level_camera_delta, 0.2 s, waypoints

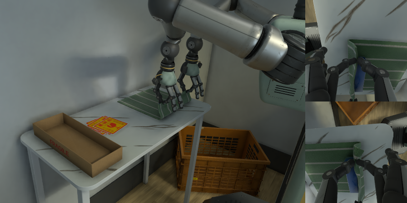R 197 442 1134, -4 100 4, 79 5 -62, 2, tips 0 -12 143, 23 78 145, 0 7 144, -23 77 145. L 73 441 980, -4 100 3, -78 -5 63, 0, tips 0 12 144, 23 -78 145, 0 -6 144, -23 -83 143. Base. Camera 516, 3 41 91, 100 -6 0

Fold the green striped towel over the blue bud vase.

R484503513498500499498t500510496i500501500m500488495r500500500 L484503513499500498500t500489495i500500500m500513494r500503502 B500500500
